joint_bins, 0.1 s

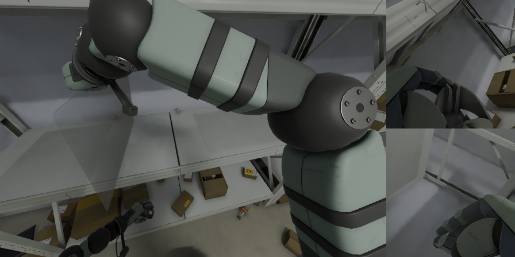R joints 141 -4 92 69 49 -6 -113, 494 204 1419, 87 10 -48, -12 99 -1, 0, tips 14 33 104, 18 44 106, 3 42 103, -10 40 101. L joints 157 134 -4 119 29 8 -135, 383 185 850, 25 -36 -90, -75 51 -42, 45, tips 12 -8 104, 20 -67 105, 5 -65 105, -8 -36 47. Torso joints 802. Base. Head -6 39. Camera 139 -4 1547, 77 -8 -63, -10 -99 0

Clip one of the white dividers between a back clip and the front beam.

126 135 126 131 125 127 124 1 128 128 128 128 128 128 128 128 128 128 129 129 128 128 128 128 128 128 128 97 128 128 128 128 128 128 128 128 128 128 128 128 128 128 128 128 128 128
